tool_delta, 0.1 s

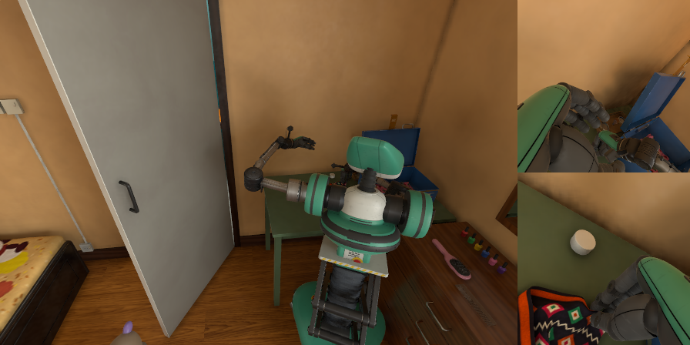R 552 1048 1488, 0 100 -1, 17 1 98, 0, tips 15 39 125, 22 52 126, 4 49 127, -12 47 122, -28 49 109. L 307 730 1411, 91 34 -23, -25 0 -97, 50, tips 15 -14 124, 21 -79 125, 4 -79 125, -13 -80 122, -27 -82 109. Base. Camera 1080, -1 54 84, 100 3 0

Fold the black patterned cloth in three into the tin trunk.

R500497462498500500500t503527488i498485494m501491495r500500500l500500500 L500501500t500500501i500500500m500500500r500500500l500500501 B500500500
